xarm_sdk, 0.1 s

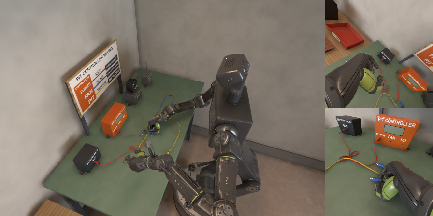R 458 -55 817, 5 51 -86, 100 -8 1, 1, tips 17 34 106, 19 57 108, 6 44 70, -10 40 62, -21 39 56. L 476 281 1080, 46 -75 -48, -74 -62 26, 12, tips 17 -28 106, 17 -66 108, 6 -44 74, -10 -40 66, -22 -39 59. Base. Camera 235 816 1963, 12 -70 -70, -98 -18 1
right.set_servo_cartesian([457.9, -55.2, 817.4, 179.6, -30.6, 85.4])
right.set_gripper_position(12)
right.move_thumb(17.4, 34.1, 105.8)
right.move_index(18.6, 57.3, 107.6)
right.move_middle(6.3, 43.5, 70.3)
right.move_ring(-9.7, 40.0, 62.4)
right.move_little(-20.7, 39.5, 56.2)
left.set_servo_cartesian([476.4, 281.1, 1080.3, 152.0, -57.0, -26.4])
left.set_gripper_position(110)
left.move_thumb(17.2, -27.6, 106.2)
left.move_index(17.2, -66.5, 108.0)
left.move_middle(6.1, -43.5, 74.2)
left.move_ring(-9.7, -40.3, 65.9)
left.move_little(-21.5, -38.6, 59.0)
base.move(0.0, 0.0, 0.0)

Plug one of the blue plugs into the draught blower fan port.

right.set_servo_cartesian([457.9, -55.4, 824.4, 179.7, -30.6, 85.4])
right.set_gripper_position(0)
right.move_thumb(17.6, 37.7, 103.6)
right.move_index(19.3, 52.9, 105.3)
right.move_middle(6.3, 43.5, 67.3)
right.move_ring(-9.7, 40.0, 59.4)
right.move_little(-20.8, 39.2, 54.8)
left.set_servo_cartesian([476.2, 281.5, 1080.3, 152.2, -57.0, -26.5])
left.move_thumb(17.2, -27.5, 106.9)
left.move_index(16.9, -66.4, 107.9)
left.move_middle(6.1, -43.4, 73.8)
left.move_ring(-9.7, -40.3, 66.1)
left.move_little(-21.3, -38.6, 59.0)
base.move(0.0, -0.2, 0.0)
